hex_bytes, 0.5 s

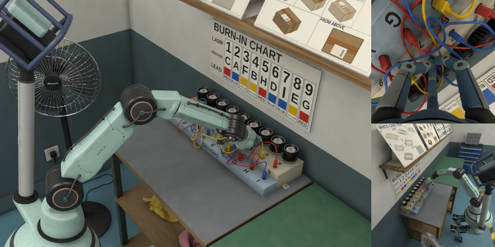R 257 1058 1370, 37 74 56, 35 -67 66, 3, tips 0 -2 143, 12 5 146, -12 5 146. Base. Camera 1161, 0 57 82, 100 0 0

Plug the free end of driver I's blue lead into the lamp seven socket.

8077E2822800800800F1F800800800800800800800800800800800800
